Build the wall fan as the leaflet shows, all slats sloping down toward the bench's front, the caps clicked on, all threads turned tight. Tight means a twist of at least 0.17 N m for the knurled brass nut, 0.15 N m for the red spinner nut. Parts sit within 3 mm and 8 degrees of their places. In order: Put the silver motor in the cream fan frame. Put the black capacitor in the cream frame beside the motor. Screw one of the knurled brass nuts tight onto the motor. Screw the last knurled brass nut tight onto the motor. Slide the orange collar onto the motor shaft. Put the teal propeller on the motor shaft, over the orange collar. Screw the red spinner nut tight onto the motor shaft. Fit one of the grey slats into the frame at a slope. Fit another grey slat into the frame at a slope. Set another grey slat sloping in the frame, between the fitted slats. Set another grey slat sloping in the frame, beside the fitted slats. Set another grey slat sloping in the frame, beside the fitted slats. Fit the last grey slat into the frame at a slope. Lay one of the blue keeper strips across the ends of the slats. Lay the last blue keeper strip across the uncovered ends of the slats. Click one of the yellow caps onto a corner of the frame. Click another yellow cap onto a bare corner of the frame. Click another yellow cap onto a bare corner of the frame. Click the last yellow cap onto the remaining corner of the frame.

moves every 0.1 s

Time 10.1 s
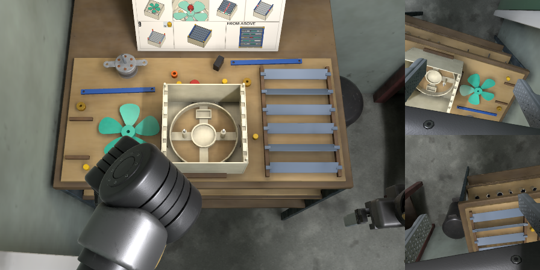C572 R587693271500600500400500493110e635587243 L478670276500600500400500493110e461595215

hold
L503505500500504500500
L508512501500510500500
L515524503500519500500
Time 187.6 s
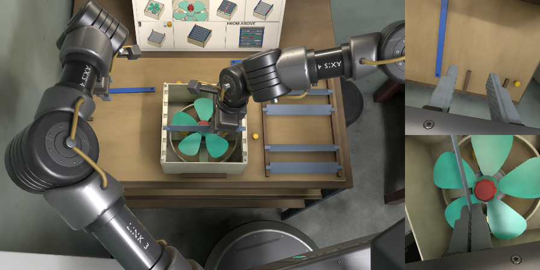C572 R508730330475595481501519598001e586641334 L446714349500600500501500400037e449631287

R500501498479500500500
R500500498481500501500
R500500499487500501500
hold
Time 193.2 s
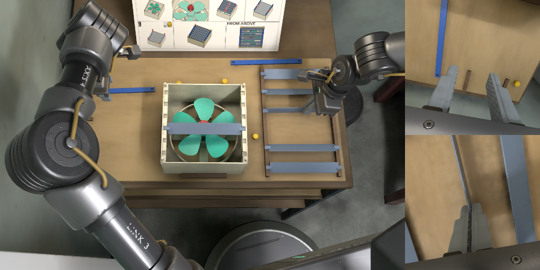C572 R575754352476597493500507600001e643652349 L446714349500600500501500400037e449631287

hold
hold
hold
R500489500
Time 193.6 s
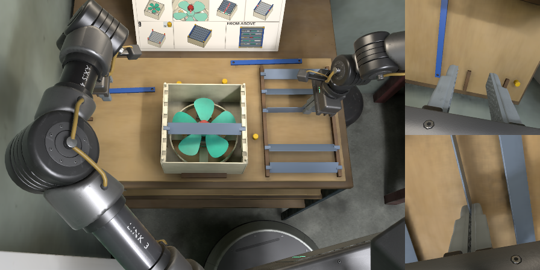C572 R575754352476597493499507600001e643652349 L446714349500600500501500400037e449631287

R498476500
R491460499
R482450498e491465488
R473448497e483465488
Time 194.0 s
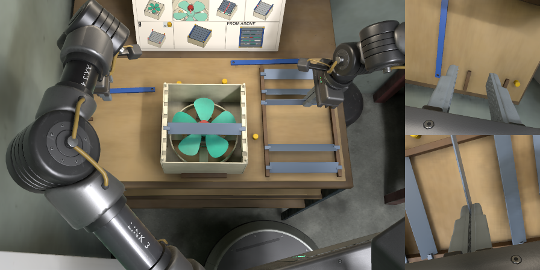C572 R570737352476597493500507600001e642642346 L446714349499600500501500400037e449631287

R467450497500500500500e478468488
R463454497e474472488
R460457496500500501500e470476488
R453469495e463484491
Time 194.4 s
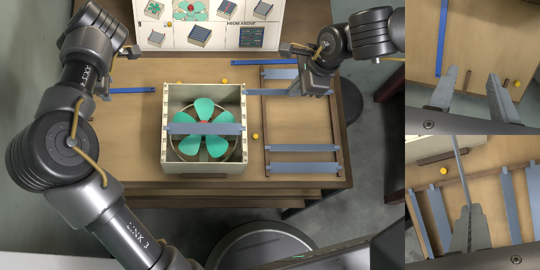C572 R554719350475597493500507600001e632630341 L446714349500600500501500400037e449631287

R447482495501501501500
R442493495
R440498495501500501500
R441500495
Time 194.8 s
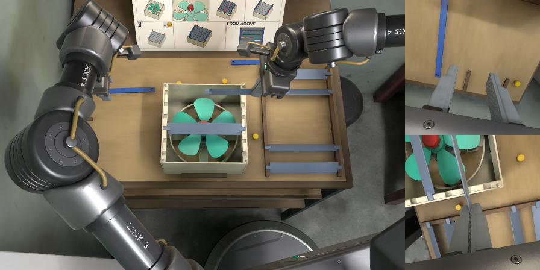C572 R531716348475597494500506600001e612630338 L446714349500600500501500400037e449631287

R445501494
R459503496
R474507497
R489506500
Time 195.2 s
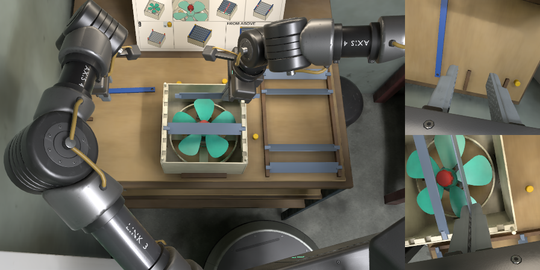C572 R515718346475597494500506600001e595633334 L446714349500600500501500400037e449631287

hold
hold
R501499500501500501500
hold
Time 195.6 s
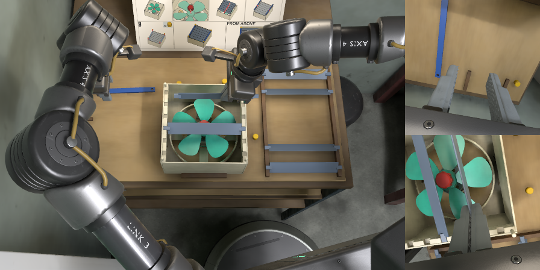C572 R515718346474596495500505600001e594634334 L446714349500600500501500400037e449631287

hold
hold
R490505499
R480510499499501500500
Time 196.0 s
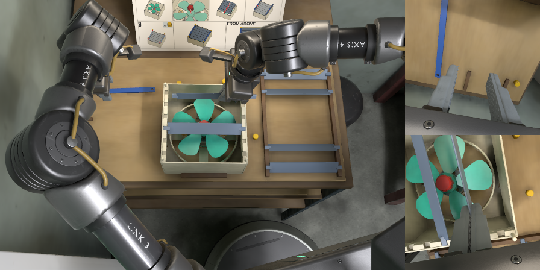C572 R513719346473596495500505600001e593634334 L446714349499600500501500400037e449631287

R480515499
R487516500
R495515500
R500514500
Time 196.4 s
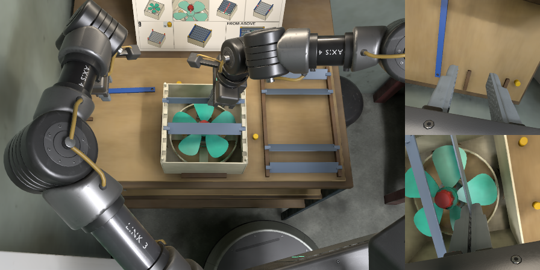C572 R508725346474596495501506600001e587640334 L446714349500600500501500400037e449631287

R502512500
R501510500
R500507500
R501504499498500500500
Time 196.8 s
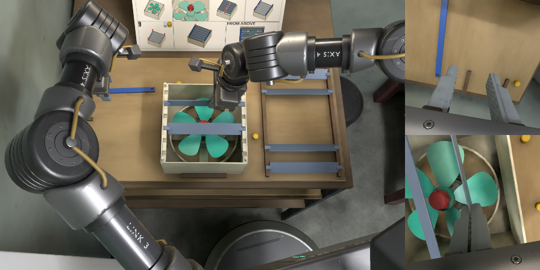C572 R508729346474596495501506600001e587642335 L446714349500600500501500400037e449631287

R501503499496500499500
R501504499493500498500
R500504498487500498500
R500502497482500499500
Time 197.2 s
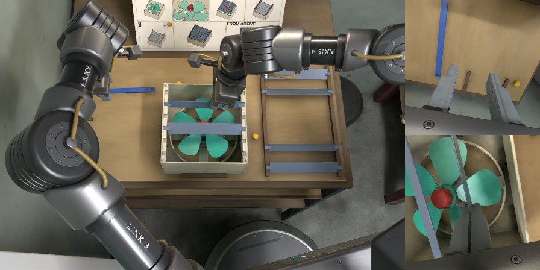C572 R509730346476595481501520598001e585646335 L446714349499600500501500400037e449631287

R499500498480500500500
R500500498481499501500
R500500499488499501500
R500500499495500500500
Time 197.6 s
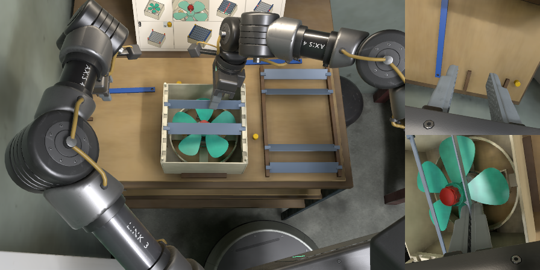C572 R509730345475589461501541591001e583653336 L446714349500600500501500400037e449631287

R500500499499500500500
hold
hold
R500500499500500500511
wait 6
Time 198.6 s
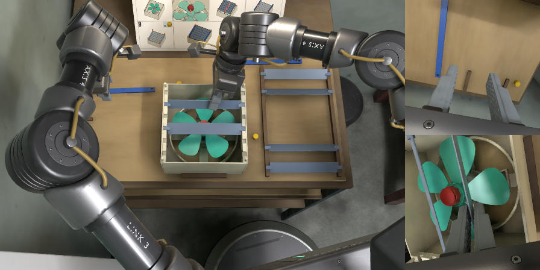C572 R509730345476589461501541591012e582653336 L446714349500600500501500400037e449631287

hold
hold
hold
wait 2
R500491506499500500500
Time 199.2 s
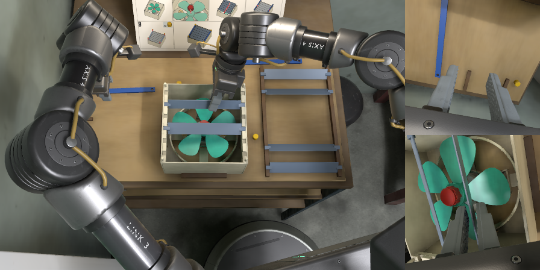C572 R509730345475589460501541591012e582653336 L446714349500600500501500400037e449631287

R500483511500500500500
R500488513507500500500
R500499510514500500500
R501501507519500500500
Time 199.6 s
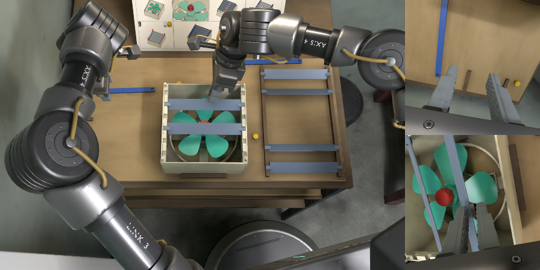C572 R508727350475593471501530595012e582649335 L446714349500600500501500400037e449631287

R502496506519500500500
R504488501512500500500
R510483496504500500520
R525487487499500500500
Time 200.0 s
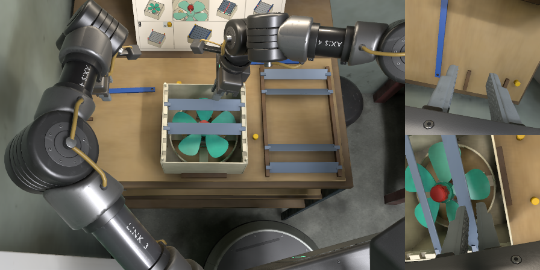C572 R511722350475596485501516599012e587642334 L446714349500600500501500400037e449631287

R539495479497500500500
R548501475497500500500
R551502473497499500500e551491514
R550502472496499500500e550492510
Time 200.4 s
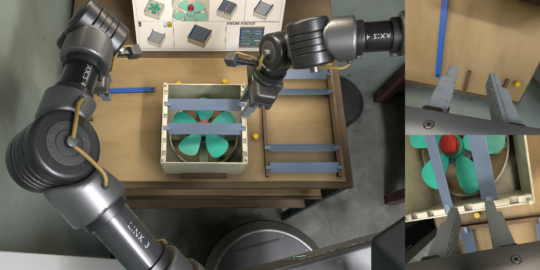C572 R530722340475595481500519598032e606637341 L446714350500600500501500400037e449631287

R549502471496500499500e549495508
R549503472496500499500e547499507
R550503473496500500500e547500505
R550505474496499500500
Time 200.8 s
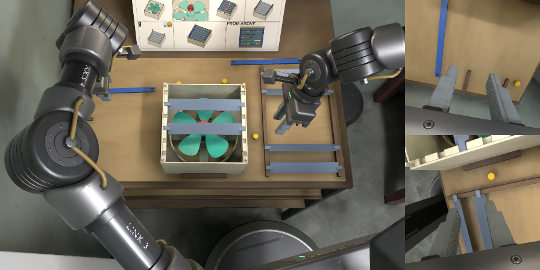C572 R550723329475594477501524597032e626636344 L446714349500600500501500400037e449631287

R549509473
R546517474497500499500
R543525476496500499500
R537533480
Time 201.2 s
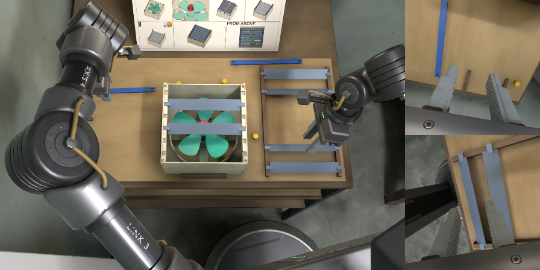C572 R569731319475593473500528596032e642640345 L446714349500600500501500400037e449631287

R531537483498500500500
R522531487498500500500e513523506
R514522492e505514503
R507511496e501506501
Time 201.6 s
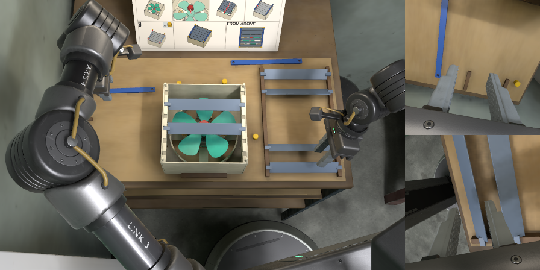C572 R577742314475593472500529596032e648649348 L446714349499600500501500400037e449631287

Re500502500
hold
hold
hold
R498507498
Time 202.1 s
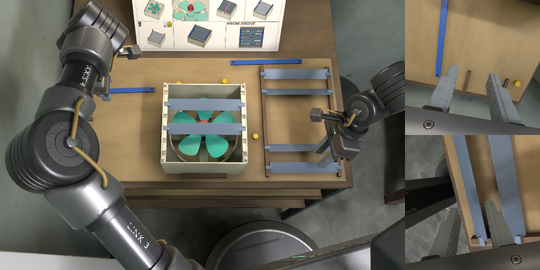C572 R577743314475593472500529596032e648650348 L446714349500600500501500400037e449631287

R496515495
R495520493
R495521493
R495518494500499500500
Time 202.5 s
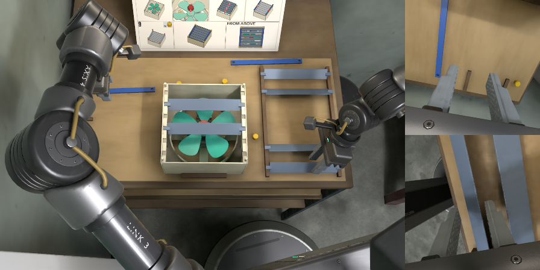C572 R575751312476593471500530596032e644656350 L446714349500600500501500400037e449631287

R496514495
R498508497
hold
hold
R500500500500500500468
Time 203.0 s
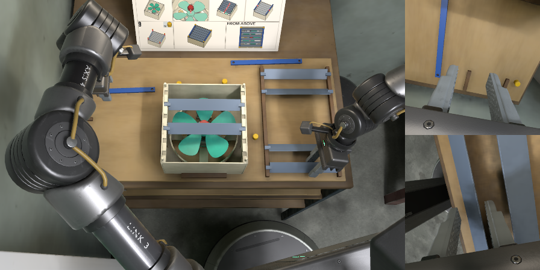C572 R575754311476593471499529596032e642659351 L446714349500600500501500400037e449631287

hold
hold
hold
hold
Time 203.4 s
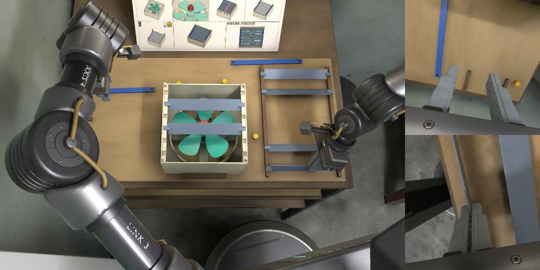C572 R574754310476593471499530595001e642659351 L446714349500600500501500400037e449631287

R501500501
hold
hold
hold
R501489500
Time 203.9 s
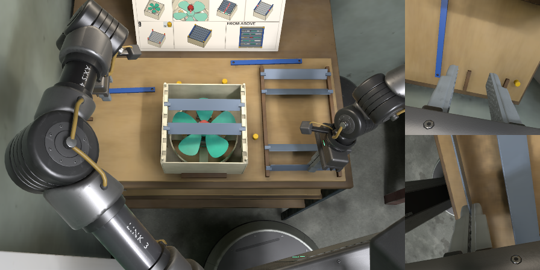C572 R574754311476593471500530596001e642659351 L446714349500600500501500400037e449631287

R501476500501500500500
R500460500502500500500
R499448501503500500500e508453485
R493445503504500500500e504450482
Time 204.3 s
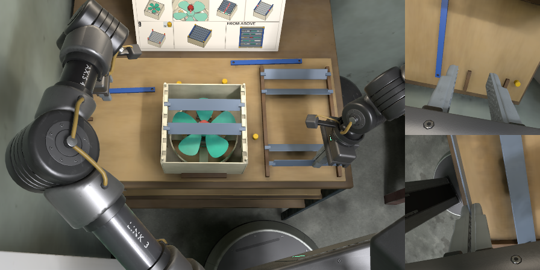C572 R575739311476593474500527596001e644647348 L446714349500600500501500400037e449631287

R485448507505500501500e498455481
R470461514505500501500e483468487
R458475520505500500500e468480494
R450487524504500500500e457490498
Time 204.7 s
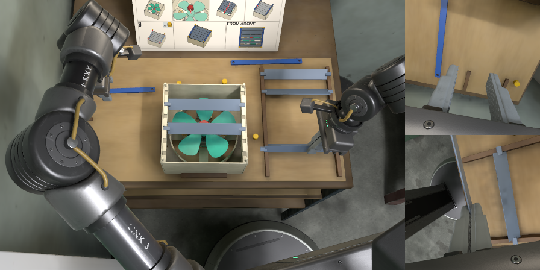C572 R564723316475595481500520598001e638633342 L446714349499600500501500400037e449631287

R447491525504500501500e455494498
R447493525505501501500
R448493524505501501500
R448493524505500501500
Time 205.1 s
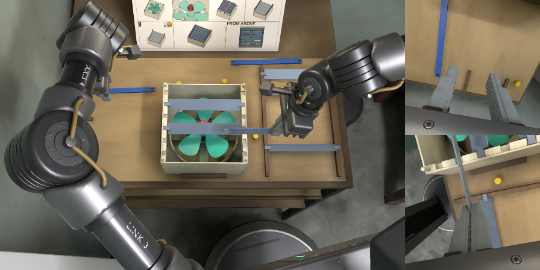C572 R542719326474596486500514599001e619631340 L446714349499600500501500400037e449631287

R447493525506500501500
R448494525506501501500
R451495523505501501500
R463499517504500501500
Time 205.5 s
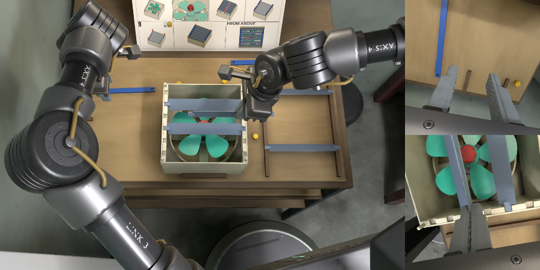C572 R521717335474596493501508600001e601631336 L446714349500600500501500400037e449631287

R477504511
R491505506
hold
hold
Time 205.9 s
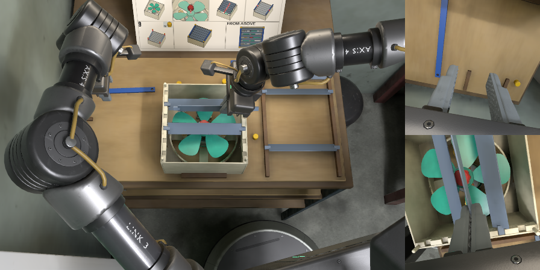C572 R515718338473596495500506600001e595633334 L446714349500600500501500400037e449631287

hold
hold
R490505499
R481510500
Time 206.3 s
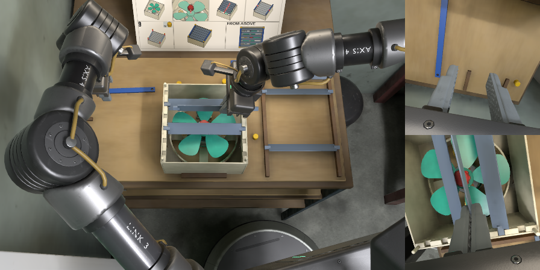C572 R514718338473596495500505600001e594634334 L446714349499600500501500400037e449631287

R481514500
R487515500501501500500
R495515500
R499514500
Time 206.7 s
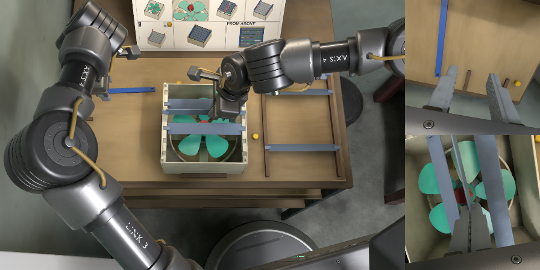C572 R508724338473596496501505600001e587638333 L446714349500600500501500400037e449631287

R501513500
R501511500
R501507499499500500500
R501503499497500500500
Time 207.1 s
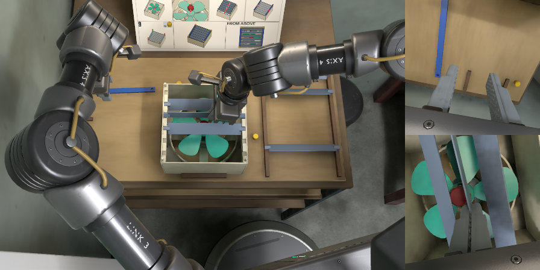C572 R508729338473596495501505600001e587641334 L446714349500600500501500400037e449631287

R501503499495500499500
R501504499493499498500
R500503499488499498500
R500502498482500499500
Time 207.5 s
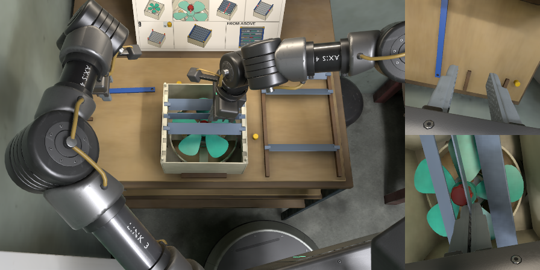C572 R508730338475596485501516599001e586644335 L446714349500600500501500400037e449631287

R500501498480500500500
R500501499480500500500
R500501499487500500500
hold
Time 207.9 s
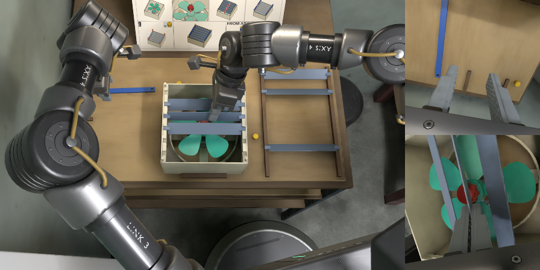C572 R508730337475589461501541591001e585652338 L446714349500600500501500400037e449631287

hold
hold
R500501500501500500511
hold
hold
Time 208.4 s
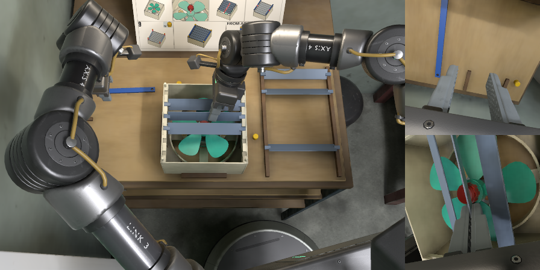C572 R508730338475589461501541591005e585652338 L446714349500600500501500400037e449631287

hold
hold
hold
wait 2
R500490505499500500500
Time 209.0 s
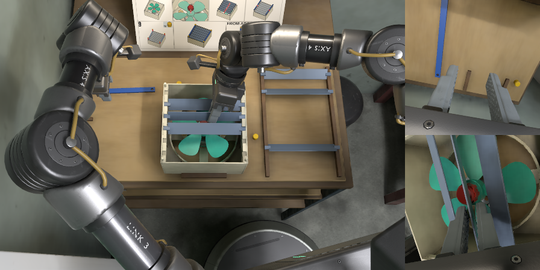C572 R508730337475589461501540591012e585652338 L446714349500600500501500400037e449631287

R500482511
R500488512506500500500
R500499510514500500500
R501501507519500500500
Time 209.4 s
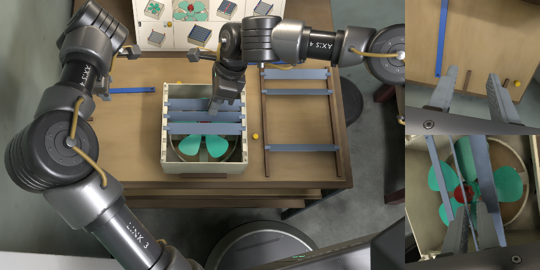C572 R508726341475592468501533594012e585648336 L446714349500600500501500400037e449631287

R501496507519500500500
R503488504512500500500
R507481504505500500500
R520482511502500502500
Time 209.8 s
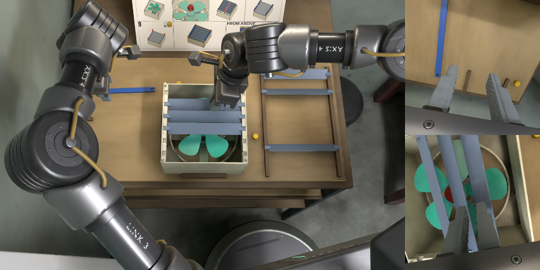C572 R509722344475596485501515599012e587640334 L446714349500600500501500400037e449631287

R535487518501500503520e539485511
R545493523501500504500
R548497524501500504500
R548499524502500504500
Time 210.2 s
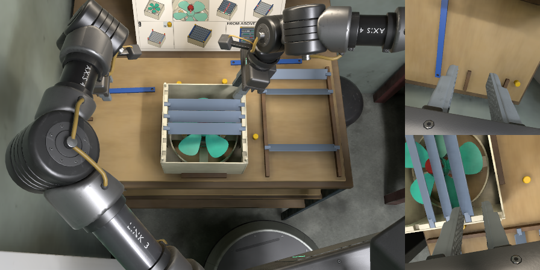C572 R525719352470595487500513599031e605636340 L446714349499600500501500400037e449631287

R548500524502500504500
R546499524502500504500
R547500524501500504500
R548501524501501504500
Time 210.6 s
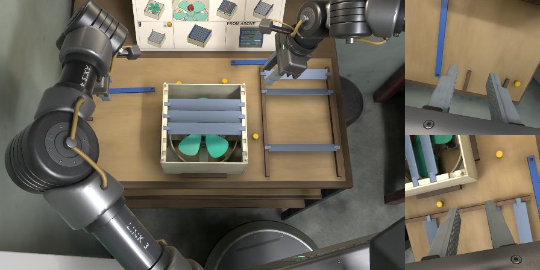C572 R545718362464593490500511599032e626636344 L446714349500600500501500400037e449631287

R548503524501501504500
R546509524502500504500
R544516522502500504500
R540526520501500503500e533516502
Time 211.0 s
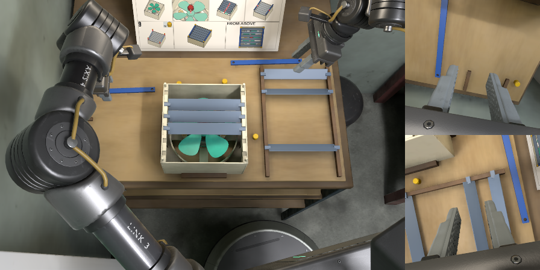C572 R564722372459591492500508600032e645640345 L446714349500600500501500400037e449631287

R536533519501501503500
R531539516e523528505
R526540513501500502500e521535506
R518531509
